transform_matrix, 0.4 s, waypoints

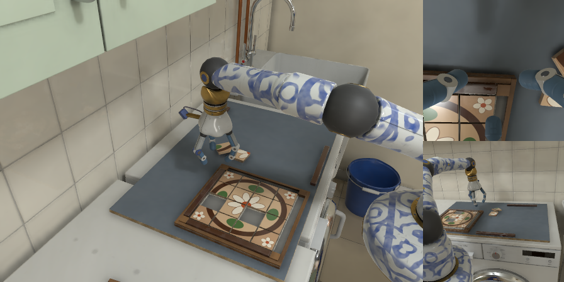R 643 47 81, 2 -9 -100, -42 -90 7, 58, tips 0 -37 147, 32 18 147, -32 18 147. Base. Camera 307 768 651, 36 -75 -55, -90 -44 2
matrix: 0.906 -0.423 0.022 0.643 -0.420 -0.903 -0.086 0.047 0.056 0.068 -0.996 0.081; gripper: 0.058; thumb: 0.000 -0.037 0.147; index: 0.032 0.018 0.147; middle: -0.032 0.018 0.147
base: 0.000 0.000 0.000

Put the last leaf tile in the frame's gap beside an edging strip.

matrix: 0.942 -0.330 0.068 0.672 -0.313 -0.932 -0.182 -0.054 0.123 0.150 -0.981 0.074; index: 0.032 0.019 0.147
